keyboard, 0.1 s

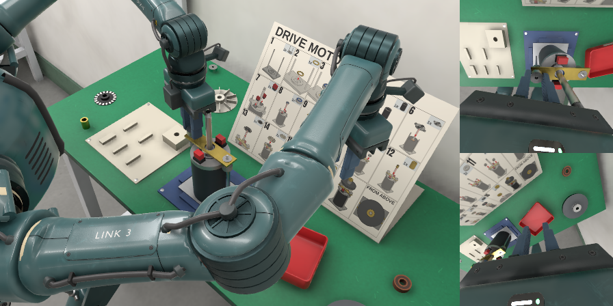R 178 541 489, -1 100 -1, 45 0 -89, 26. L -74 618 655, 0 100 0, 56 0 -83, 23. Base. Camera 1587, 0 73 69, 100 0 0

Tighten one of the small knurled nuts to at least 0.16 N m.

L> e12 x23
